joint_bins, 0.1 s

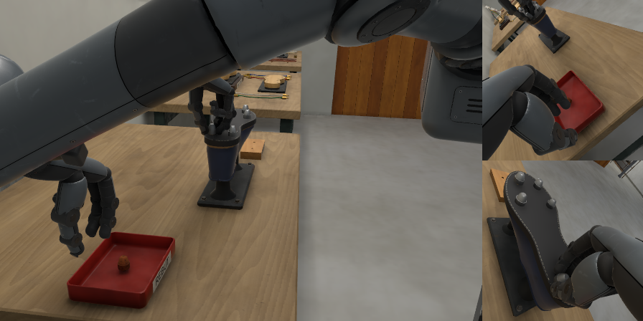R joints 98 10 -87 60 114 -115 -163, 527 44 175, -1 1 -100, -61 -79 0, 11, tips 17 34 123, 25 61 124, 6 62 124, -13 40 63. L joints 73 89 -107 66 -24 75 64, 511 452 135, 0 0 -100, -9 100 0, 30, tips 17 -24 123, 26 -70 125, 6 -70 125, -13 -40 67. Torso joints 650. Base. Camera 164 837 416, 33 -88 -34, -93 -35 2

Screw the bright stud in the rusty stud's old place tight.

124 130 135 117 140 131 160 0 129 129 128 128 126 128 128 127 128 128 128 127 128 128 128 128 128 128 128 81 128 128 128 128 128 128 128 128 128 128 128 128 128 128 128 128
